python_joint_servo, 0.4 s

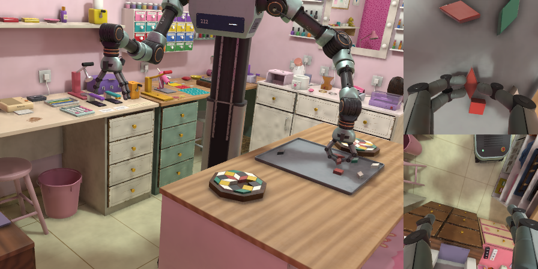R joints 29 7 85 7 -114 -91, 552 -282 242, 0 0 -100, 0 100 0, 126, tips 0 -75 146, 12 74 147, -12 74 147. L joints -33 58 73 70 -49 -118, 214 614 33, 0 0 -100, 15 99 0, 16, tips 0 18 130, 12 -15 131, -12 -14 131. Torso joints 931. Base. Camera 1841 594 629, -89 -33 -33, -37 92 8
right.servo_j([0.505, 0.120, 1.482, 0.114, -1.987, -1.584])
right.gripper.move(0.126)
right.move_thumb(0.000, -0.075, 0.146)
right.move_index(0.012, 0.074, 0.147)
right.move_middle(-0.012, 0.074, 0.147)
left.servo_j([-0.579, 1.013, 1.272, 1.216, -0.853, -2.053])
left.gripper.move(0.016)
left.move_thumb(0.000, 0.018, 0.130)
left.move_index(0.012, -0.015, 0.131)
left.move_middle(-0.012, -0.014, 0.131)
torso.move(0.931)
base.move(0.000, 0.000, 0.000)

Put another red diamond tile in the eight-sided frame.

right.servo_j([0.506, 0.120, 1.480, 0.114, -1.987, -1.584])
left.servo_j([-0.437, 1.013, 1.336, 1.123, -1.016, -1.734])
left.gripper.move(0.001)
left.move_thumb(0.000, 0.010, 0.126)
left.move_index(0.012, -0.008, 0.128)
left.move_middle(-0.012, -0.008, 0.127)
